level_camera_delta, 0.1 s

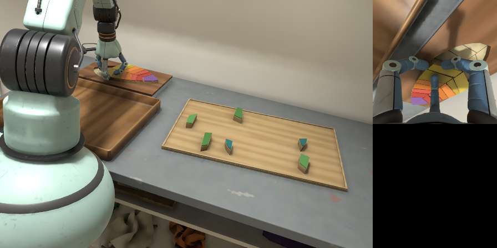R -235 560 1243, 2 99 11, 11 -12 99, 29, tips 0 -22 132, 20 11 133, -19 11 133. Base. Camera 600, 5 51 86, 100 -10 0

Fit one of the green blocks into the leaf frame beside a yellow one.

R501486498500501500515t500492500i506504500m493504500 B500500500
